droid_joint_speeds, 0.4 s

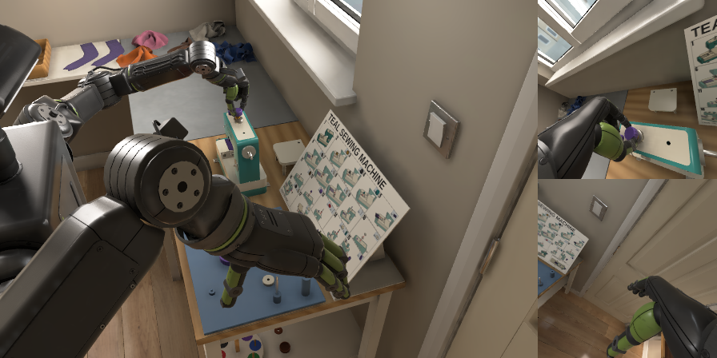R joints 8 117 32 111 -67 82 -146, 360 -335 511, 0 0 -100, 100 0 0, 96, tips 15 -12 123, 21 106 124, 4 106 125, -13 107 122, -28 104 102. L joints 47 68 -32 101 47 -89 54, 502 472 247, 0 0 -100, -80 -60 0, 9, tips 15 -29 124, 15 -63 125, 6 -43 69, -10 -40 62, -21 -39 56. Torso joints 425. Base. Camera 261 -632 930, 22 73 -64, 96 -30 -1

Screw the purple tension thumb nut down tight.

[0.00, 0.00, 0.00, 0.00, 0.00, 0.00, 0.00, 0.00, 0.000, 0.000, 0.000, 0.000, 0.000, 0.000, 0.000, 0.000, 0.000, 0.000, 0.000, 0.000, 0.000, 0.000, 0.000, -0.17, 0.22, 0.17, -0.39, 1.19, 0.75, -2.09, 1.00, 0.000, 0.000, 0.000, 0.000, 0.000, 0.000, 0.000, -0.001, -0.010, -0.001, -0.001, -0.009, -0.001, -0.001, -0.005, 0.000, 0.000, 0.000, 0.000]
